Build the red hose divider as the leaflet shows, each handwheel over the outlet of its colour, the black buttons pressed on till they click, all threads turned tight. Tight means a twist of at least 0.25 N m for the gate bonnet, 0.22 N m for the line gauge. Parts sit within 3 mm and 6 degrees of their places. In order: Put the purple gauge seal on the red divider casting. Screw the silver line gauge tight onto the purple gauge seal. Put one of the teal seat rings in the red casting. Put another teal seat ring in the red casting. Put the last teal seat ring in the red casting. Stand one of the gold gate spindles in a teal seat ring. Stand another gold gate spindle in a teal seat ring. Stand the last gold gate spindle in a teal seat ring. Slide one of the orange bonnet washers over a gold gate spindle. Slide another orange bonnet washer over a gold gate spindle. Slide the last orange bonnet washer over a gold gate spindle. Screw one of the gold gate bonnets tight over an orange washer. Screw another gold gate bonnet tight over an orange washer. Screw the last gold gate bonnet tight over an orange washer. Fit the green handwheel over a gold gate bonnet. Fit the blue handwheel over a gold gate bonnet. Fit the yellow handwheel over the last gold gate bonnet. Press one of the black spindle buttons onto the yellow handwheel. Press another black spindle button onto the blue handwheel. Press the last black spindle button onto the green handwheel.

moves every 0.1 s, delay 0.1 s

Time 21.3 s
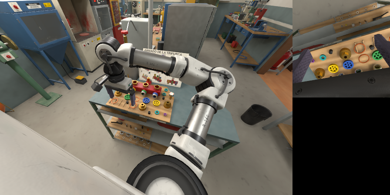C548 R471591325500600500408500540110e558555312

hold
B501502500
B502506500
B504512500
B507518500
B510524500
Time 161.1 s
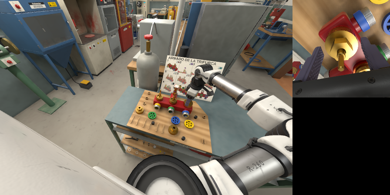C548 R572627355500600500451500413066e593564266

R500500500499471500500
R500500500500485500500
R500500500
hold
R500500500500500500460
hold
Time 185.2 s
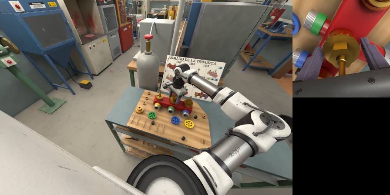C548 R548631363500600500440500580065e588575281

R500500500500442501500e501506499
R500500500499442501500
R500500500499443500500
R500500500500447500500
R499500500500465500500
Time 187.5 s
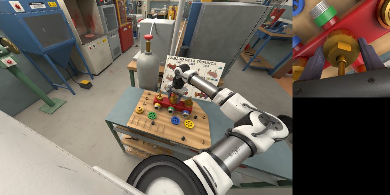C548 R548631363500600500440500580057e588575281

R500500500500557499500
R500500500500557499500e500500500
R500500500500558500500
R500500500500558500500
R500500500500558500500
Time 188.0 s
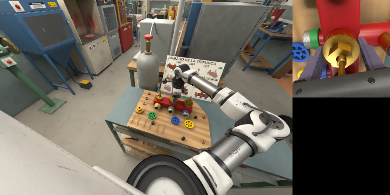C548 R548631363500600500538500592057e588574281

R500500500500557500500
R500500500500557499500
R500500500500558499500
R500500500500558499500
R500500500500557499500
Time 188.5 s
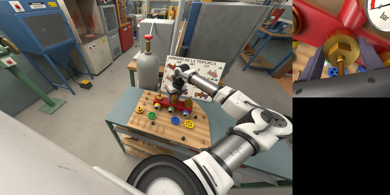C548 R548631363499600500599501514057e588571281

R500500500500557499500
R500500500500558499500
R500500500500558499500
R500500500500557499500
R500500500500557499500e499494500
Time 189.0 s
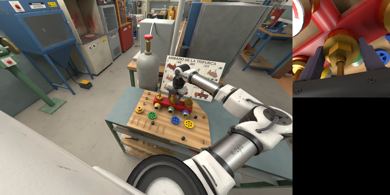C548 R548631363499600500563501422057e588568281

R500500500500558499500
R500500500499558499500
R500500500499557499500
R500500500499557500500
R500500500500554500510
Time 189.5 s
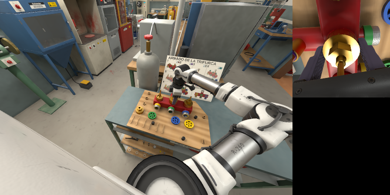C548 R548631363500600501466501406057e587563281

R500500500500535500508
hold
R500500500500502500500
R501500500500496500500e501504500
R500500500500478500500e502506499
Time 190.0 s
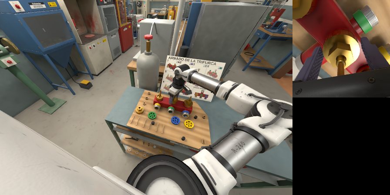C548 R548631363500600500431500428065e587562281

R500500500500457500500
R500500499499446500500
R500500500499444500500
R500500501500444500500
R500500500500443500500e502511500
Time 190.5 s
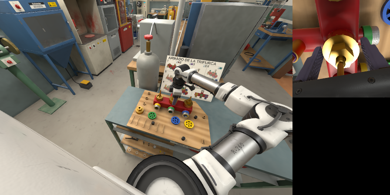C548 R548631363500600500504500400065e587566281

R500500499500443500500
R500500500500444501500
R500500500500444500500
R500500500500444500500
R500500500500444500500
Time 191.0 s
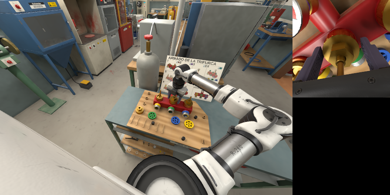C548 R548631363500600500587500451065e588570281

R500500500499444500500
R500500500499443500500
R500500500500447501500
R500500500500466501500
R500500500500487500500
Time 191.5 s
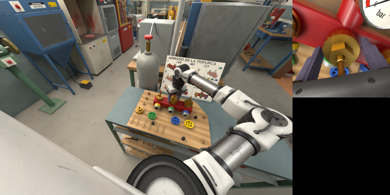C548 R548631363500600500590500544065e588572281

hold
R500500500500500500483
R500500500
hold
hold
hold
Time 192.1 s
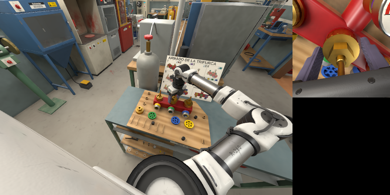C548 R548631363500600500587500549056e588572281

hold
R500500500500504500500
R500500500500523500500e500501500
R500500500500543500500
R500500500500554499500
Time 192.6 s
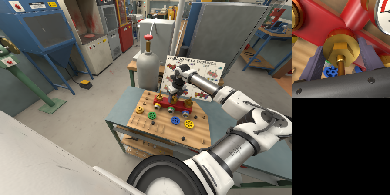C548 R548631363500600500596500529057e588571281

R500500500500556499500
R500500500500556499500
R500500500500556499500
R501500500500557499500e499496501
R501500500500557499500
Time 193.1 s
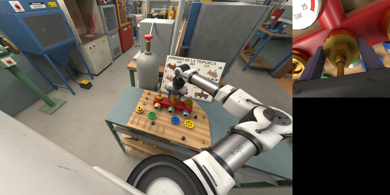C548 R548631363499600500576501435057e588569281

R501500500500556499500
R501500500500556499500
R500500500500558499500
R500500500500559500500
R500500500500558500500
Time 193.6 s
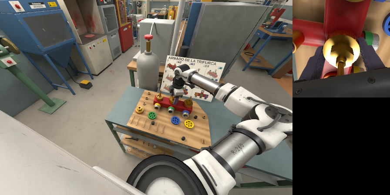C548 R548631363500600500476500403057e587565281

R501500500500555500500
R500500500500536500500
R500500500500515500500
hold
hold
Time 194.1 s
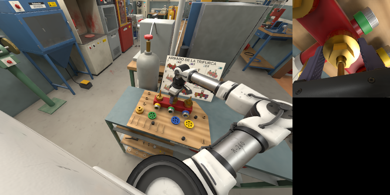C548 R548631363500600500432500426057e586562281

R500500500500503500510
R500500500500503500508
hold
hold
hold
hold
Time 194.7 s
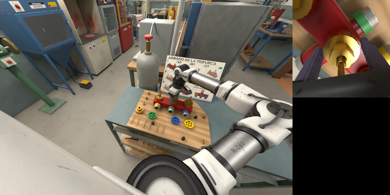C548 R548631363500600500431500428065e586562281

R500499500
R500492500
R499483500500499500504
R497472500500495500500e499492498
R492466499500488500500e497489500
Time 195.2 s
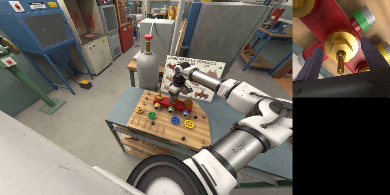C548 R548625363500600500433500426065e586560281

R482470497500475500500
R473477496500463500500
R468481495500455500500
R467483495499452500500
R466488495499452500500
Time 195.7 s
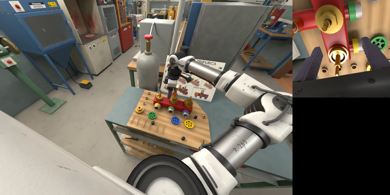C548 R534612360500600500492500400069e583556284

R465494495499452501500e494508515
R466504494500452501500e495514515
R467513494500452500500e494515516
R466519495500451500500e492516518
R465522495500451501500e491519519
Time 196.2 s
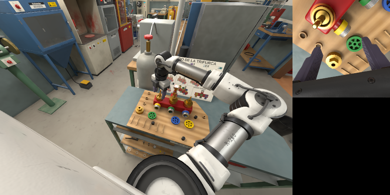C548 R516615357500600500571500430069e580562292

R466524494500452501500e490520519
R466524494500452500500
R466524494500452500500
R466524494500452500500
R467524495500453500500
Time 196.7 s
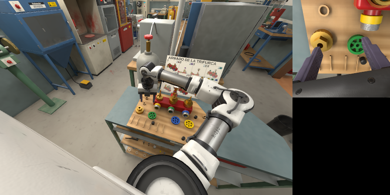C548 R499628354500600500600500510069e573571303

R469522495500456500500
R477516495499466501500
R485510497500478501500
R493505499500490500500
R497502500500497500500
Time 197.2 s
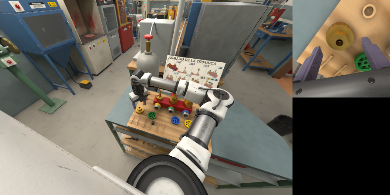C548 R488635352500600500581500559069e567575309

R500500500
hold
R500500500500500500500
hold
R500503500
